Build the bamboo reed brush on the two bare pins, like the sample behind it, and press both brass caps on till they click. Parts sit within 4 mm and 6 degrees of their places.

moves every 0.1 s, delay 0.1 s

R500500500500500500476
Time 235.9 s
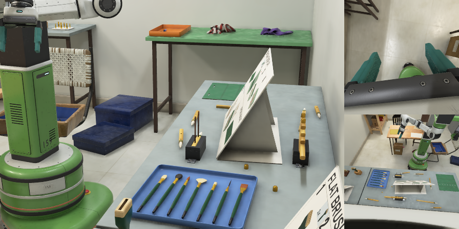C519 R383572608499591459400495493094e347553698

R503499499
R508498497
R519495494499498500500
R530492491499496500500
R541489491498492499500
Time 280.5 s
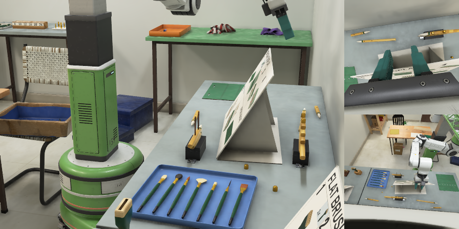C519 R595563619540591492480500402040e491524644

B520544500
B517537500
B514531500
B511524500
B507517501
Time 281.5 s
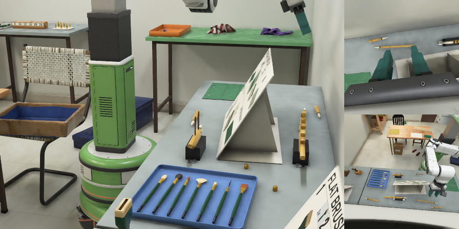C519 R612563640540591492480500402040e511524667

hold
hold
B492500500
B478500500
B464500501
B453500501
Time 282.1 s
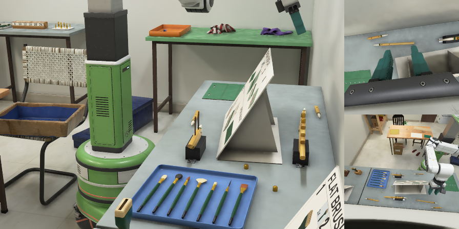C519 R606563642540592492480500402040e507524668

B447499501
B448499500
B454500500
B465500500
B479500501
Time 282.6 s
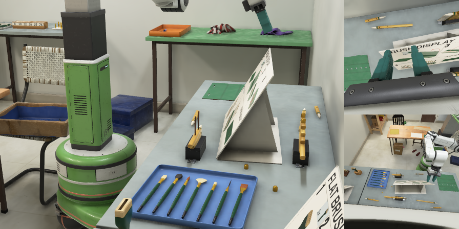C519 R580563649540591492480500402040e481524675

hold
hold
hold
hold
hold
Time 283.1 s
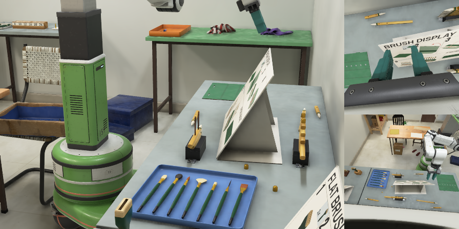C519 R578563650540591492481500402040e476524676

hold
R502499501500502500500
R506498503500504499500
R511498507500508499500
R516498509499512499500
R521498511499515499500
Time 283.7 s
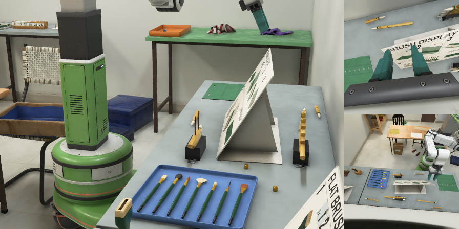C519 R581563652540591489472501404040e477523676

R524498513499517498500
R524500513499519497500
R524502513499519497500
R524506512498519498500e527488501
R523510511498519498500e530499498
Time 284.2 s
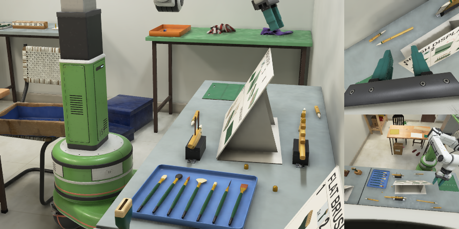C519 R593563658537589475443500418040e488514677

R522517510498519498500e530503498
R521524508498519498500
R519530507498519498500
R517536505498519498500
R516540505498519499500
